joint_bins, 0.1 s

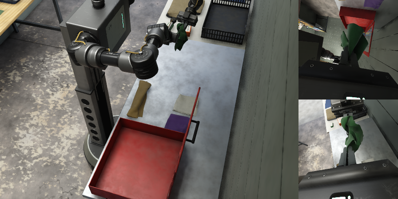R joints 106 15 -93 121 -38 -4 -67, 406 115 457, 3 75 -66, 100 -5 -1, 2. L joints 93 68 -97 118 -29 43 65, 426 201 431, -14 -91 -39, 99 -15 0, 5. Torso joints 940. Base. Camera 798 -1168 1545, -25 59 -77, 93 36 -3

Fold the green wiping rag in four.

129 127 128 127 127 130 129 7 128 128 128 128 128 127 128 47 128 128 128 128
